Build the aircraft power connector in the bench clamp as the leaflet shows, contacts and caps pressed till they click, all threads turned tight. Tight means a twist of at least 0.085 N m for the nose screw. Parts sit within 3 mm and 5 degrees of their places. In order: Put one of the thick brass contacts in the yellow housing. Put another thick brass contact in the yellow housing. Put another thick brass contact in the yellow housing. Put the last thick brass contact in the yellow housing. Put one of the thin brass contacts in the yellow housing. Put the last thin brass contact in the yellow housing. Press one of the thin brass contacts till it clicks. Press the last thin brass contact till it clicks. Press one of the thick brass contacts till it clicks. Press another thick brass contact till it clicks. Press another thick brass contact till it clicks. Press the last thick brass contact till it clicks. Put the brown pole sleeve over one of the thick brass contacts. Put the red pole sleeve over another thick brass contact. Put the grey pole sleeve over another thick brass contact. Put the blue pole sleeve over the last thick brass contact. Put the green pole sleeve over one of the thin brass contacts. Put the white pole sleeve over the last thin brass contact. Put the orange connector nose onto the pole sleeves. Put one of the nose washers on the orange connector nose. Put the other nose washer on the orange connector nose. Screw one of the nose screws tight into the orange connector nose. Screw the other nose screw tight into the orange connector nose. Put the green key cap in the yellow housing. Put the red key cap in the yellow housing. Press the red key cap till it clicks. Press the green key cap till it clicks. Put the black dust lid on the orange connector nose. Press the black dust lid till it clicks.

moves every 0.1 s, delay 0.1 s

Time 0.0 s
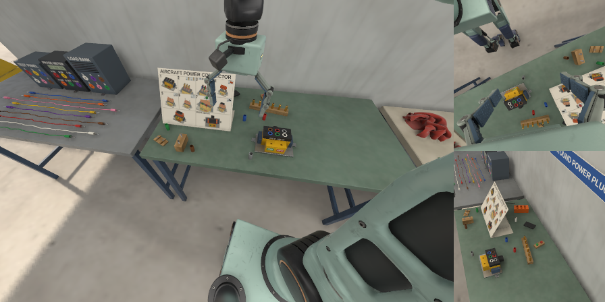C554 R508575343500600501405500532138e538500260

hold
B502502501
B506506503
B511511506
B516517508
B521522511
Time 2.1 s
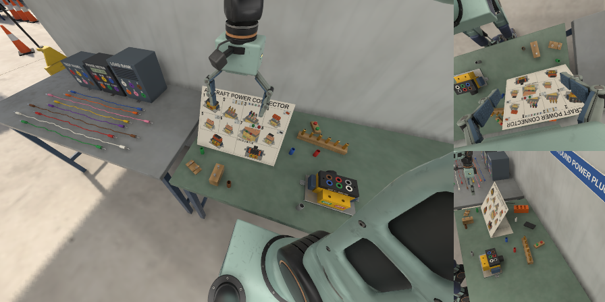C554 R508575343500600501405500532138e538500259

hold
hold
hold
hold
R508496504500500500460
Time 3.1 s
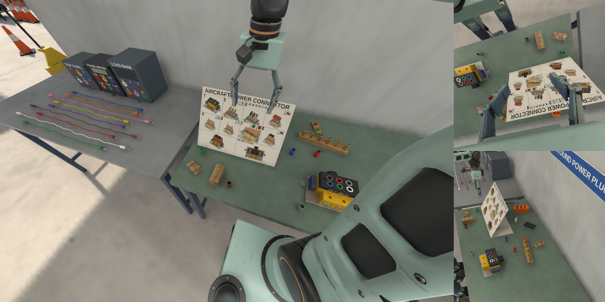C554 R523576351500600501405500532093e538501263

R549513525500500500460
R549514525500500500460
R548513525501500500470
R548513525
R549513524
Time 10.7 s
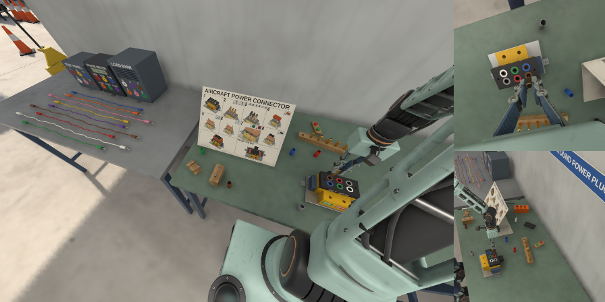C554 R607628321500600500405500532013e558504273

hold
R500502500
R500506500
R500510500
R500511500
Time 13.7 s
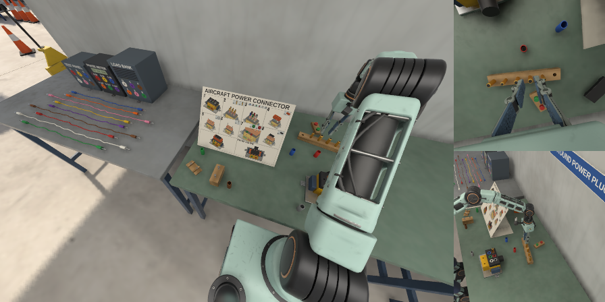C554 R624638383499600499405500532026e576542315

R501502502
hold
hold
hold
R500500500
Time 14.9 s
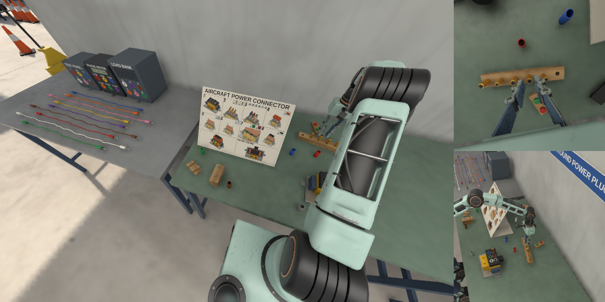C554 R625645385500600500405500532026e577546318

R500512500500500500500
R500508500
R500503500
hold
hold
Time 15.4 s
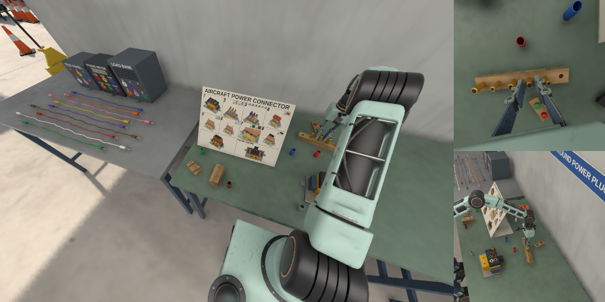C554 R625651385500600500405500532026e578547319

R500500500500500500474
hold
hold
hold
hold
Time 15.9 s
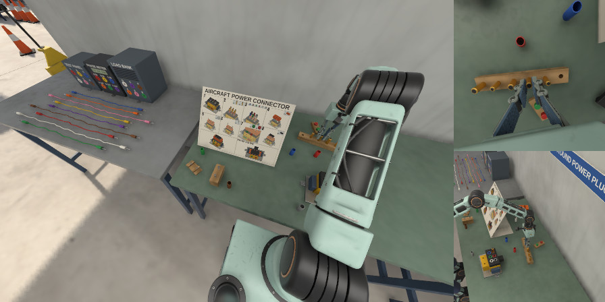C554 R625651385500600500405500532014e578547319

hold
R500499500
R500491500
R500482498
R498476485
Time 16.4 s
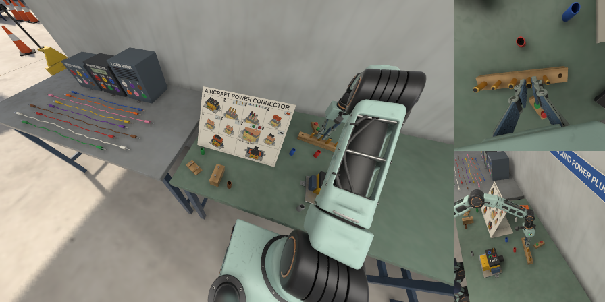C554 R625648385500600500405500532013e577547318

R495475471
R493477458
R493480449
R492483446
R492483446
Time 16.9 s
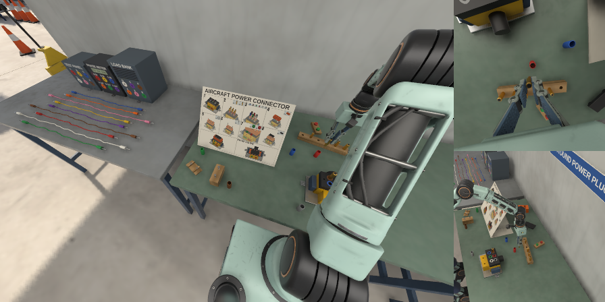C554 R623636365501600501405500532013e573528306

R492483446
R492482446
R492483447
R493484448
R493487448
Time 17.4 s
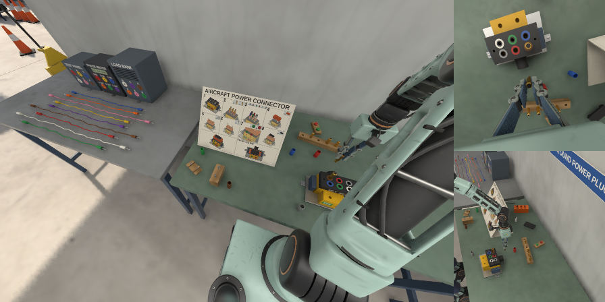C554 R618627336501600501405500532013e566511286

R493493452499500501500
R495506468
R498516485
R500513496
hold
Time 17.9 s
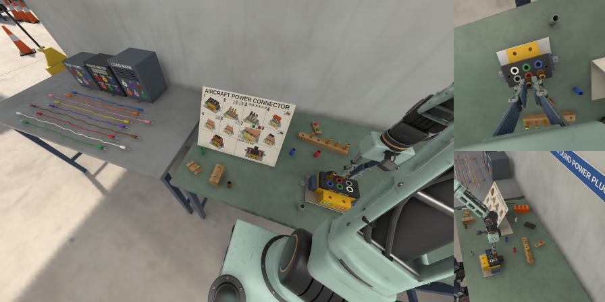C554 R616629318500600500405500532013e562505273

R500500500
hold
hold
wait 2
R500502500499500499500
R501505500
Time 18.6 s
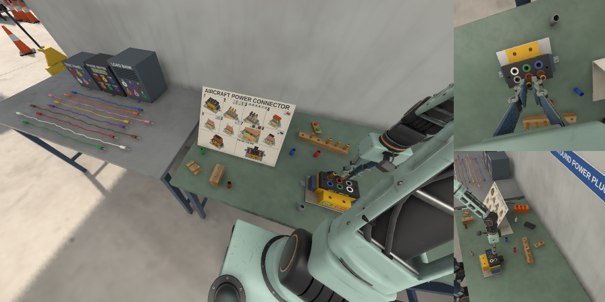C554 R616629318500600500405500532013e562506274

R501504500499500499500
hold
R499502499
R499506500
R500510500
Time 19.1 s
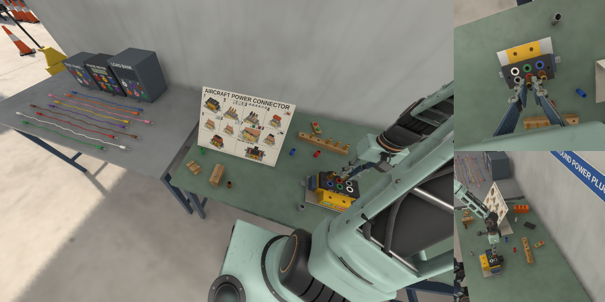C554 R616631318501600499405502532013e562506275

R501511500
R500507500
R500502500
hold
hold
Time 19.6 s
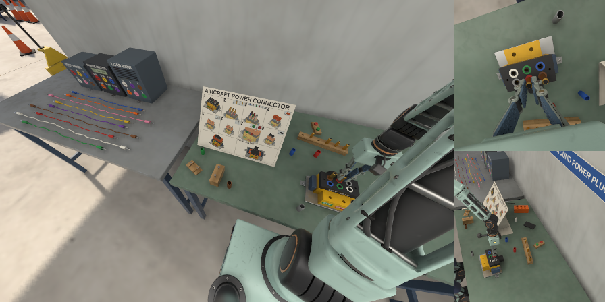C554 R616635318501600499405501532013e564507277

R500500500500500500512
hold
hold
hold
R500498500
R500488500
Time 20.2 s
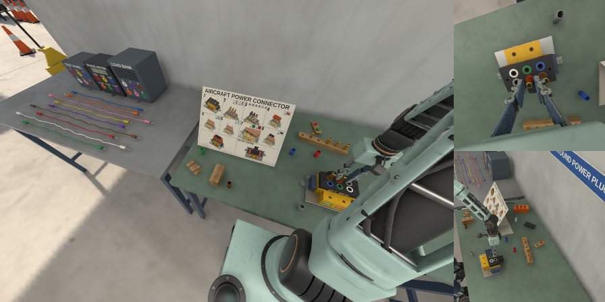C554 R616635318501600499405501532026e564507277

R501479502
R504481514
R508489528
R512500540
R514506546e513519534
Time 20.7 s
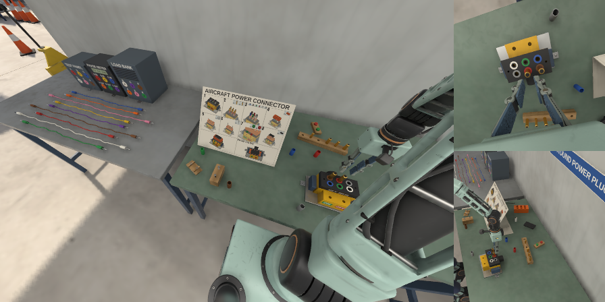C554 R618627324501600499405502532026e563507278

R515509549e514522536
R515509550501500500500e515524534
R516509549e515526532
R515509549
R515509549502500500500
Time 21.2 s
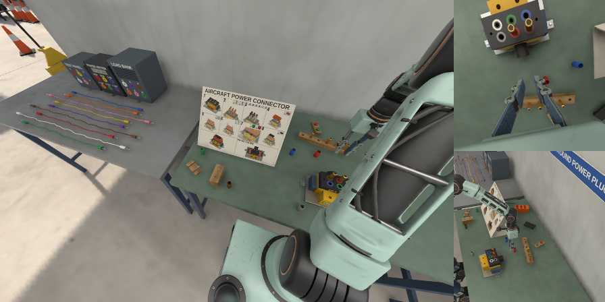C554 R626631350500600498405501532026e571520296

R515509549
R516508547
R514508543501500500500
R509511530
R506513517
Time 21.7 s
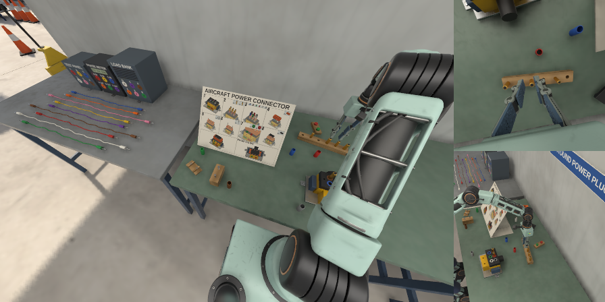C554 R633636375500600499405500532026e580539312

R503508507
hold
R500500500
hold
hold
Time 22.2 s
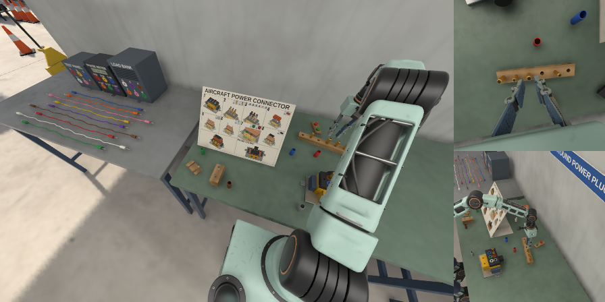C554 R635640380500600500405500532026e582545315

hold
hold
R500509499
R500517499
R500520499
R500517500
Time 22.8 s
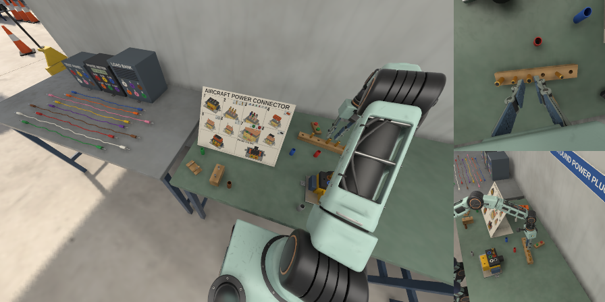C554 R634644380500600500405500532026e582546315

R500515500
R500513500
R500508500
hold
hold
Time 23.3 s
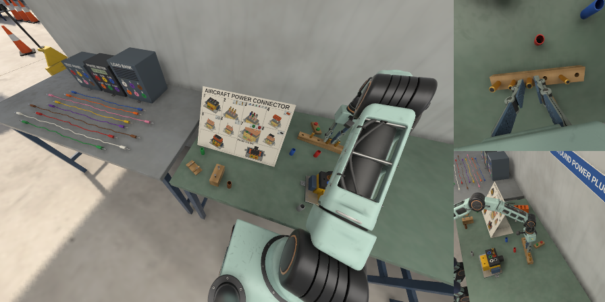C554 R634651380500600500405500532026e583548317

hold
hold
R500500500500500500474
hold
hold
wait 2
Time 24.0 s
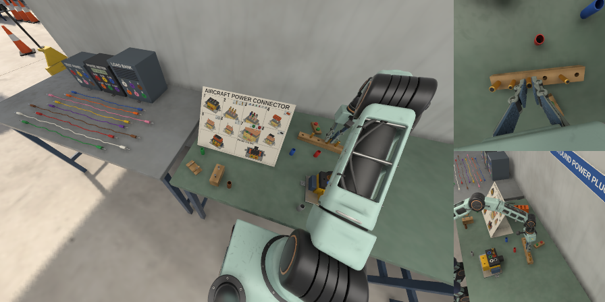C554 R634651380500600500405500532014e583548316

hold
R500495500
R500486500
R499479492
R497476479
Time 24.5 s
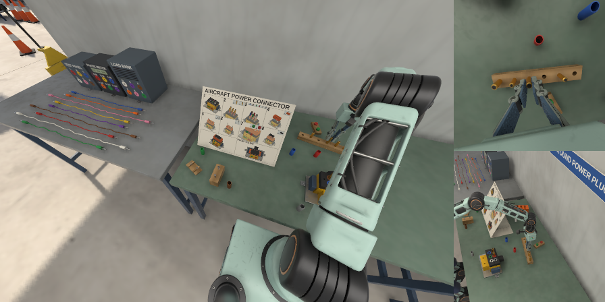C554 R634647380500600500405500532013e582547316

R494477465
R493479454
R492482449
R491483448
R491483448
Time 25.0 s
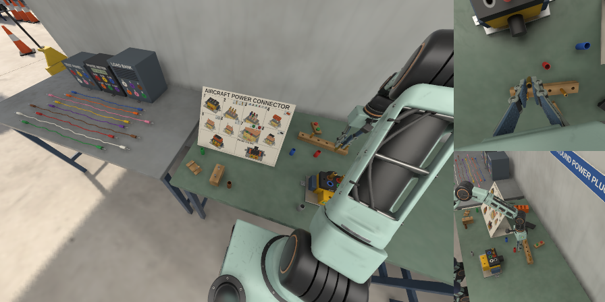C554 R631636358500600501405500532013e577528303

R491483448
R492482448
R492482448
R491486449
R492490450
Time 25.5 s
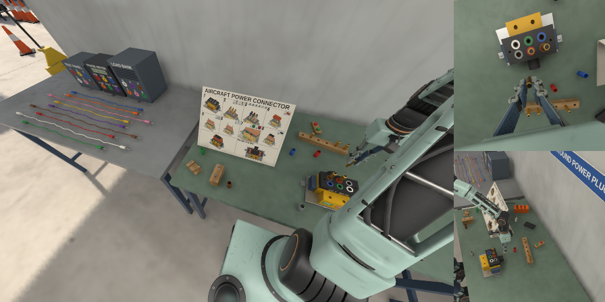C554 R627626330500600501405500532013e569512284

R494500461
R497512478
R499515492
R500508499
hold
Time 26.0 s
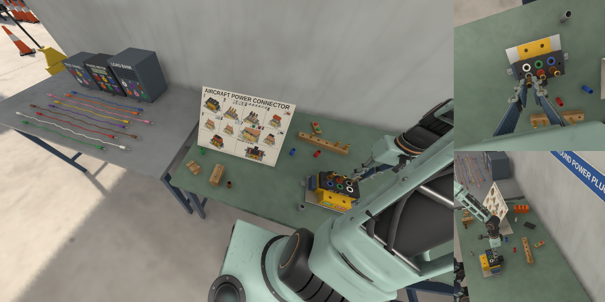C554 R625629315500600500405500532013e566507275

R500500500
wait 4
R500502500
R500504499
R500504499
hold
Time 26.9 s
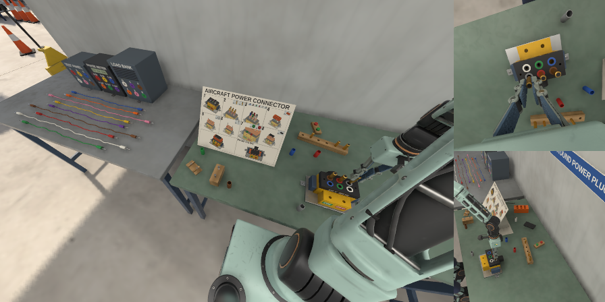C554 R625630315500600500405500532013e567507276

R500503500
R500506500
R500509500
R500510500
R500507500
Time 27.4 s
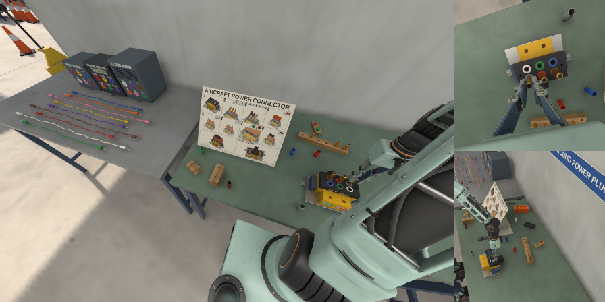C554 R625633315500600500405500532013e568508277

hold
R500500500
hold
R500500500500500501512
hold
R500500500500500500500
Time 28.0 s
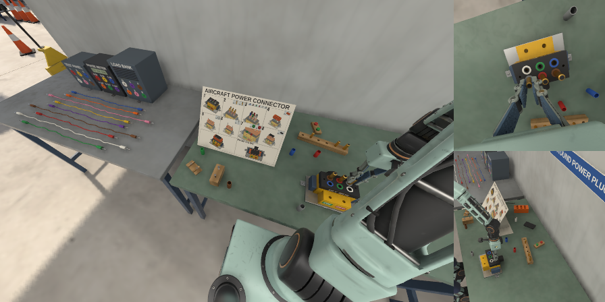C554 R625635315499600500405500532015e569509278

hold
R500498500
R500488500
R501478502
R506480512e495500503
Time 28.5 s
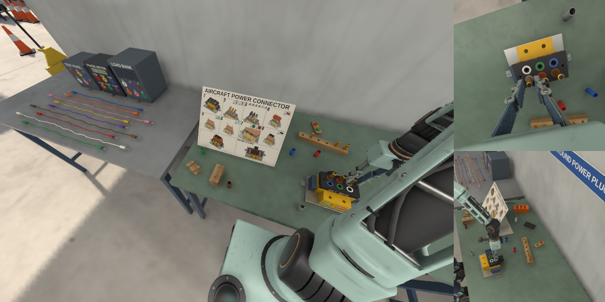C554 R625633315499600500405500532026e568508277

R513489525
R519500536
R522506541
R523509544
R524510545
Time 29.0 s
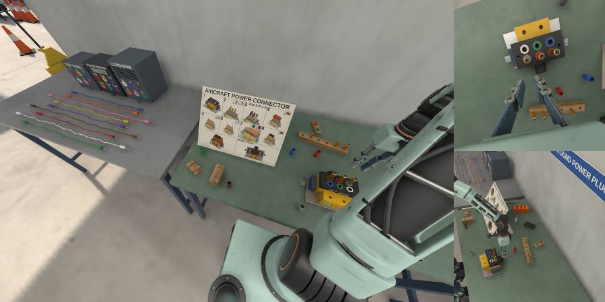C554 R632628329499600499405499532026e572513285

R524510544
R523509543501500499500
R523509543
R523509543
R523509542
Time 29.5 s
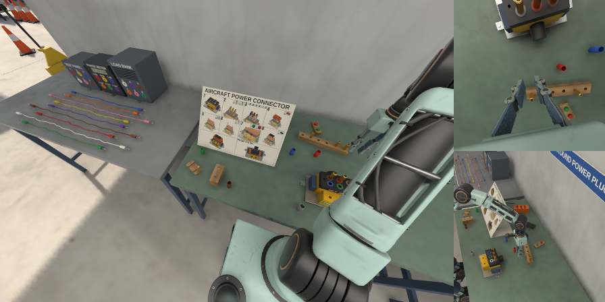C554 R644633353499600499405500532026e583530301

R521509539
R514511527
R508513515
R503508506
hold
